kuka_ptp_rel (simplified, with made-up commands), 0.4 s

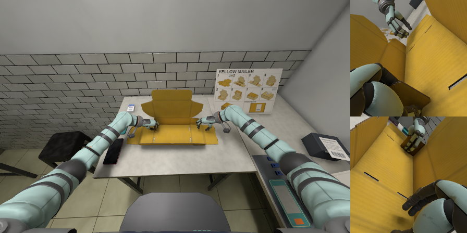R joints 37 39 -35 78 101 -69 -31, 509 -168 888, 3 9 -99, 36 93 10, 33, tips 13 17 104, 18 63 105, 4 63 105. L joints 33 29 -29 73 99 -64 -49, 519 122 867, 18 -21 -96, -25 93 -25, 0, tips 11 -30 103, 17 -39 104, 4 -43 105. Torso joints 336. Base. Head 0 46. Camera 92 -1 1465, 66 0 -75, 0 -100 0

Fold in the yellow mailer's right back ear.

R: PTP_REL {A1 4.99, A2 -2.03, A3 2.57, A4 -14.61, A5 4.87, A6 -2.32, A7 -8.16}
R: GRIP(33.3)
R: SET_thumb({thumb_x -0.5, thumb_y -7.9, thumb_z 2.2})
R: SET_index({index_x 0.0, index_y 3.8, index_z 1.6})
R: SET_middle({middle_x 0.0, middle_y 0.6, middle_z 1.5})
L: PTP_REL {A1 0.10, A2 -0.19, A3 0.23, A4 -0.73, A5 0.61, A6 -0.11, A7 -0.56}
